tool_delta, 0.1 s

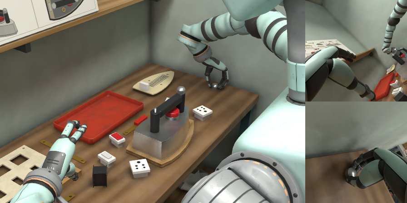R 232 634 1264, 0 100 -1, 100 0 -7, 16, tips 13 25 104, 20 54 105, 6 52 105. L -135 484 658, 17 53 83, -10 85 -52, 81, tips 13 10 103, 18 -89 104, 3 -90 105. Base. Camera 650, 1 49 87, 100 -3 0

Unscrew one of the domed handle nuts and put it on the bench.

R500499503500500500485t500515495i499494498m500492496 L500500500500500500500i500500500 B500500500
